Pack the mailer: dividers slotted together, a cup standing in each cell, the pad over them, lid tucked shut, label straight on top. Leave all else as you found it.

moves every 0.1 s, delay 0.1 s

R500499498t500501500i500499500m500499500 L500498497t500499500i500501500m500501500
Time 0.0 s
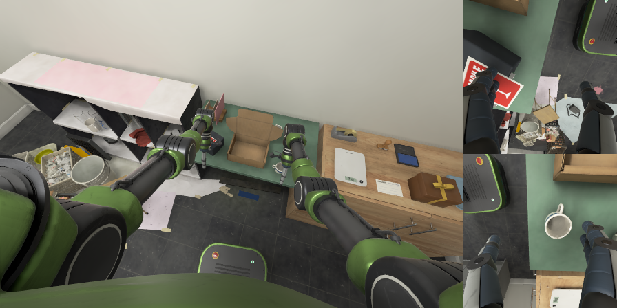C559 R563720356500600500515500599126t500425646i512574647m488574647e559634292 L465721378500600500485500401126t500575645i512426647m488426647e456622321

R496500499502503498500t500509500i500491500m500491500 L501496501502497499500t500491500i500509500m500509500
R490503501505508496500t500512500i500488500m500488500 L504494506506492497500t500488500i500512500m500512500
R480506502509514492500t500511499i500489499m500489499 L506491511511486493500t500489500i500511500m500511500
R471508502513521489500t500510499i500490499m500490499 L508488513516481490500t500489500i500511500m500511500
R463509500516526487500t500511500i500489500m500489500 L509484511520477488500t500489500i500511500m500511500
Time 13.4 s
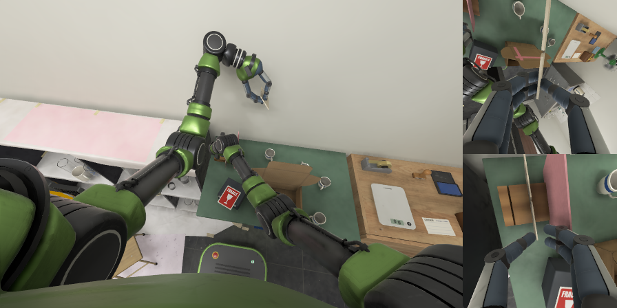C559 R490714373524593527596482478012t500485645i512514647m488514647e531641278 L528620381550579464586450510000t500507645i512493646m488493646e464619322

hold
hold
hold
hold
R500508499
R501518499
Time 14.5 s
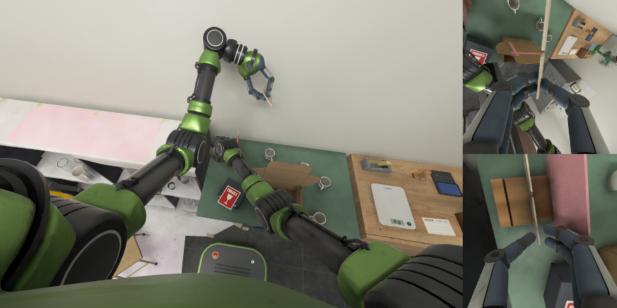C559 R490725373524593527596482478012t500485645i512514647m488514647e529637282 L528618380552577463585449511000t500507645i512493646m488493646e464618322

R501518498
R500512498
hold
hold
hold
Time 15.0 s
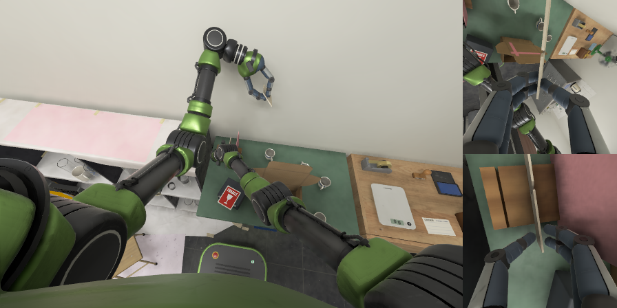C559 R490731373524593527596482478012t500485645i512514647m488514647e527634286 L528618380552577463585449511000t500507645i512493646m488493646e464618322

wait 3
R501498498 Lt500487494i500512494m500512494
hold
R502498498
hold
R501498498
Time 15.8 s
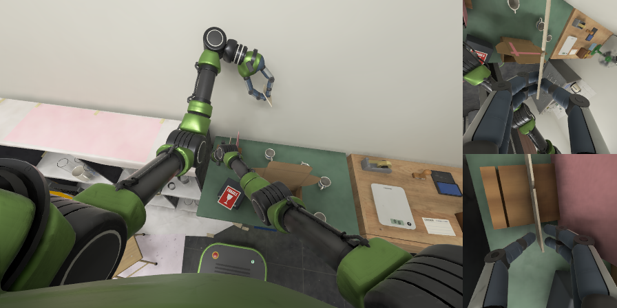C559 R490731373524593527596482478012t500485645i512514647m488514647e527634285 L528618380552577463585449511000t500508645i512493646m488493646e464618322

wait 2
Rt500504500i500495500m500495500
Rt500505500i500494500m500494500
Rt500505500i500494499m500494499
Rt500505500i500494499m500494499
R501497499t500505500i500495500m500495500
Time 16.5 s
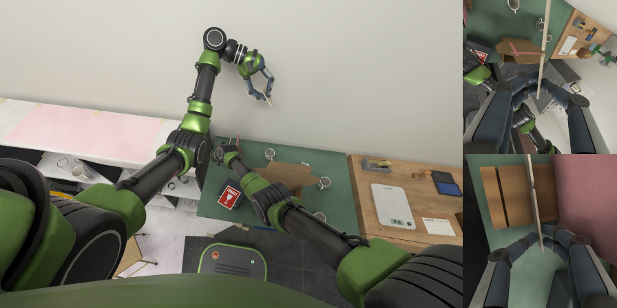C559 R490731373524593527596482478003t500489645i512509647m488509647e528635285 L528618380552577463585449511000t500508645i512493646m488493646e464618322

R501488499t500502499i500498499m500498499
R501477499t500508496i500494497m500494497
R501461498t500514492i500490494m500490494
R501449498501499499500t500515492i500489495m500489495
R503441500506493496500i500489495m500489495
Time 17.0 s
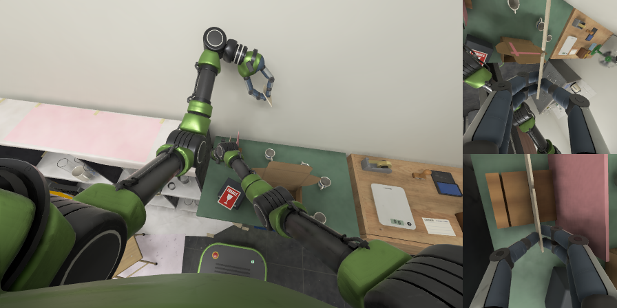C559 R490725373523593527596482478000t500492645i512507646m488507646e529638282 L528618380552577463585449511000t500508645i512493646m488493646e464618322

R506439503511487492500
R509443505515482489500
R510448505517479487500
R512453505519477485500
R515455505519477484500
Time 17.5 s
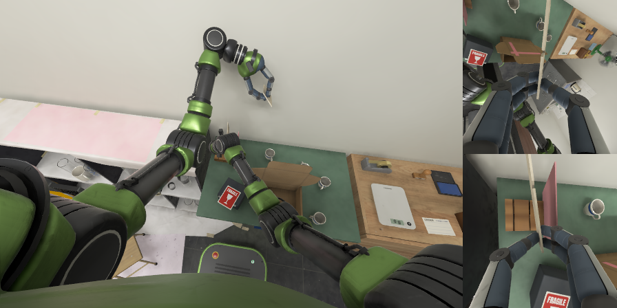C559 R492700375526584547596473494000t500492644i512507646m488507646e535646270 L528618380552577463585449511000t500508645i512493646m488493646e464618322

R518458504519477484500
R521459503519478484500
R523462503520478483500
R525463503520478483500
R527465502520479482500
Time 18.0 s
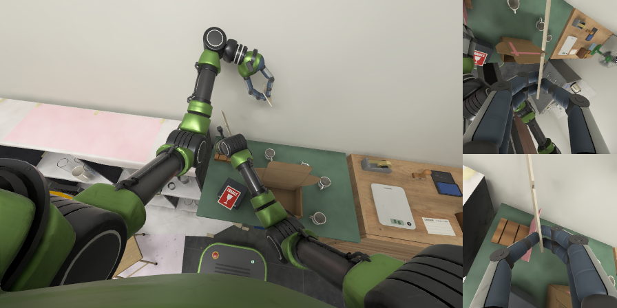C559 R499685378524565573588454512000t500492644i512507646m488507646e539650262 L528618380552577463585449511000t500508645i512493646m488493646e464618322

R529466502520479482500
R530467501520479482500
R531468501520480481500
R531468500520480481500
R531469499520481481500
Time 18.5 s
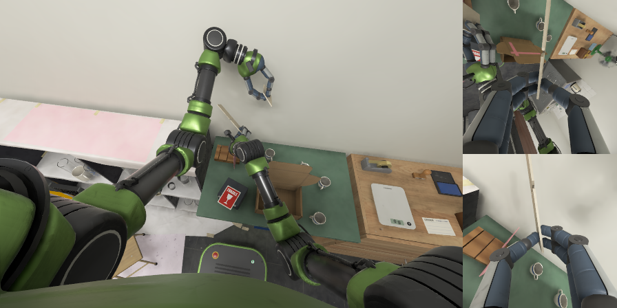C559 R510671380512537592568430520000t500492644i512507646m488507646e546653252 L528618380552577463585449511000t500508645i512493646m488493646e464618322

R531469498520481480500
R531469498520481480500
R531469497520482480500
R531469497520482480500
R531470496521483479500
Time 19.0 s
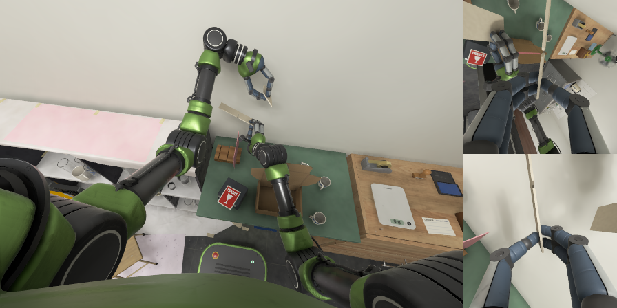C559 R523657380489507599539409511000t500492644i512507646m488507646e552655243 L528618380552577463585449511000t500508645i512493646m488493646e464618322

R531470496521483479500 L499499497
R531470495521483478500 L498494488499501498500
R530469495521484478500 L496488475498503496500
R529470494521484478500 L493480459497505494500
R529470493522484479500 L491473445496506492500
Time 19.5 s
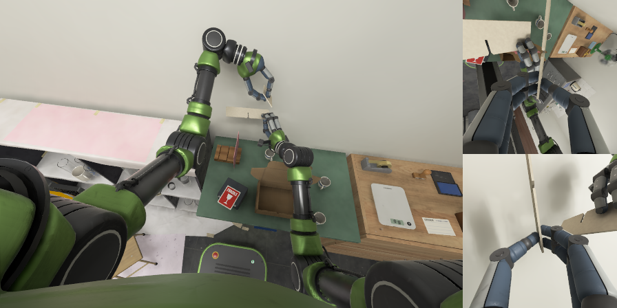C559 R535644378465487593510401489000t500492644i512507646m488507646e554655241 L528616376553576461584447510000t500508645i512493646m488493646e463622320

R528470492522485479500 L489470434494507490500
R528471492522485479500 L488470427493508489500
R528472491522486478500 L488475423492509489500
R528472491523486478500 L490482421491510490500
R527473491523486479500 L496498422489510491500
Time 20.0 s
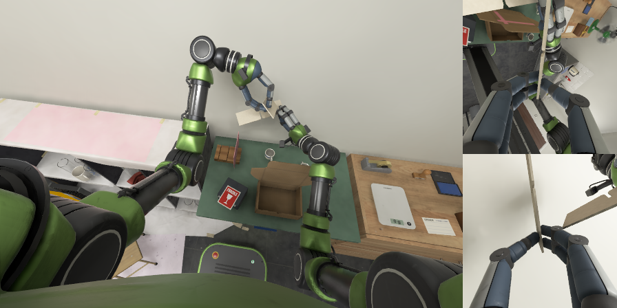C559 R545633376443475578489408463000t500492644i512507646m488507646e556655244 L524606353558566452578437507000t500508645i512493646m488493646e461631311

R527474491523485479500 L503517428487510493500
R525476490523486479500 L511540450486508495500
R521481488522486480500 L518557476487505498500
R504499484518489484500 L521565506489501500500
R486519480513493489500 L522565527492499501500
